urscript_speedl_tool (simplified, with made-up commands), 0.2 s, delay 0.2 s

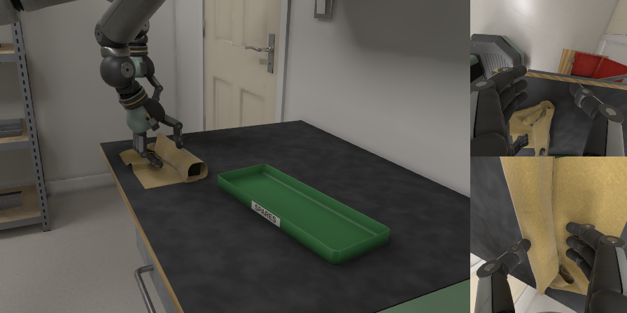R -164 364 995, 39 89 23, -78 45 -44, 53, tips 0 -36 145, 23 34 146, 0 34 146, -23 34 147. L -279 311 1264, 1 100 0, 87 -1 50, 64, tips 0 42 145, 23 -40 147, 0 -40 147, -23 -40 147. Base. Camera 407, 1 35 94, 100 -2 0

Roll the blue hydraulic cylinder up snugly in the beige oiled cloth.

right: speedl(in_tool([-0.004, -0.069, 0.020, -0.56, 0.03, 0.00]), a=5)
right: rq_move(125)
right: set_thumb([0.000, 0.005, 0.000])
right: set_index([0.000, 0.000, 0.000])
right: set_middle([0.000, 0.000, 0.000])
right: set_ring([0.000, 0.000, 0.000])
left: speedl(in_tool([-0.002, 0.001, 0.000, 0.00, 0.00, 0.00]), a=5)
left: rq_move(124)
left: set_thumb([0.000, 0.000, 0.000])
left: set_index([0.000, 0.000, 0.000])
left: set_middle([0.000, 0.000, 0.000])
left: set_ring([0.000, 0.000, 0.000])
set_base([0.000, 0.000, 0.00])
